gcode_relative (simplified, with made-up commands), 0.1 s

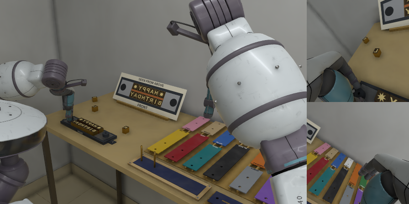R 650 -321 287, 0 0 -100, 100 0 0, 119, tips 21 -14 152, 30 130 154, 6 130 155. L 660 375 35, 1 2 -100, -63 -78 -3, 10, tips 21 -36 154, 23 -80 155, 9 -54 93. Base. Camera 25 -616 562, 71 59 -38, 64 -77 1

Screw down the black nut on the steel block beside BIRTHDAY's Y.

T2 G91 G1 X1.1 Y0.5 Z-0.2 A0.1 B0.2 C-6.3 S9.0
T2 M100 (thumb) 0.0 -1.8 0.0
T2 M100 (index) -1.1 -3.3 0.1
